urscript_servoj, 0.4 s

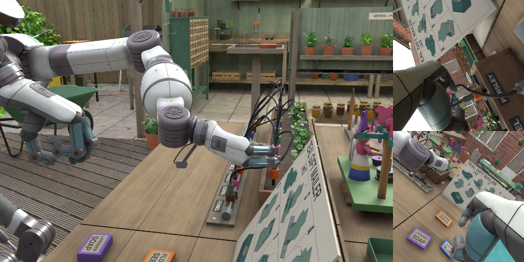R joints 133 86 -81 121 83 -70 27, 644 -422 235, 0 0 -100, 98 18 0, 10, tips 24 37 133, 26 80 135, 8 54 93. L joints 134 7 -115 77 15 -64 26, 1014 -95 170, 78 59 -21, -60 80 0, 25, tips 24 -27 134, 25 -89 135, 9 -54 92. Torso joints 287. Base. Camera 1052 -1026 499, -23 93 -28, 97 23 -1
servoj([2.3213, 1.4997, -1.4143, 2.1072, 1.4462, -1.2200, 0.4625]) # right
rq_move(234) # right
set_thumb([0.024, 0.037, 0.133]) # right
set_index([0.026, 0.080, 0.135]) # right
set_middle([0.008, 0.054, 0.093]) # right
servoj([2.3429, 0.1136, -2.0113, 1.3441, 0.2580, -1.1136, 0.4595]) # left
rq_move(202) # left
set_thumb([0.024, -0.027, 0.134]) # left
set_index([0.025, -0.089, 0.135]) # left
set_middle([0.009, -0.054, 0.092]) # left
set_torso([0.287])
set_base([0.000, 0.000, 0.0000])

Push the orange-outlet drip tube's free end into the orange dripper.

servoj([2.3190, 1.4992, -1.4163, 2.1074, 1.4439, -1.2176, 0.4635]) # right
set_thumb([0.024, 0.036, 0.133]) # right
set_index([0.026, 0.079, 0.135]) # right
servoj([2.3973, 0.1237, -1.9911, 1.5935, 0.2912, -1.3317, 0.4891]) # left
rq_move(209) # left
set_thumb([0.024, -0.029, 0.133]) # left
set_index([0.025, -0.087, 0.135]) # left
set_middle([0.009, -0.054, 0.093]) # left
set_torso([0.289])
